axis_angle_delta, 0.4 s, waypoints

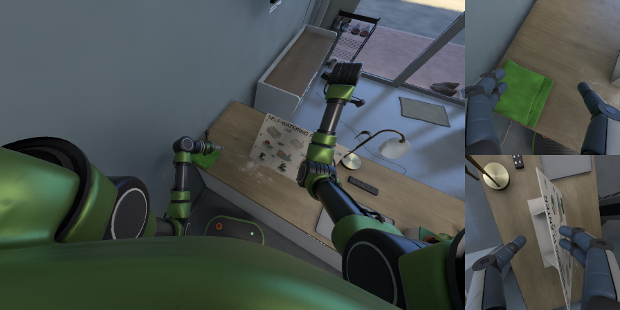R 629 -328 339, -24 -16 -96, -86 49 14, 52, tips 0 -35 145, 12 34 147, -12 34 147. L 530 220 122, 57 0 -82, 0 -100 0, 114, tips 0 66 145, 12 -65 147, -12 -65 146. Base. Head 11 62. Camera 97 12 885, 46 9 -88, 19 -98 0

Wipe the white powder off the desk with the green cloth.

right position: 0.3 1.7 -1.0; rotation: 0.02 0.04 1.00 2.0; gripper: 5.2; thumb: 0.0 0.0 0.0; index: 0.0 0.0 0.0; middle: 0.0 0.0 0.0
left position: -0.4 1.5 -1.2; rotation: 0.44 0.12 0.89 2.2; gripper: 9.1; thumb: 0.0 -1.3 0.0; index: 0.0 1.2 0.0; middle: 0.0 1.2 0.0
base: 0.0 0.0 0.0
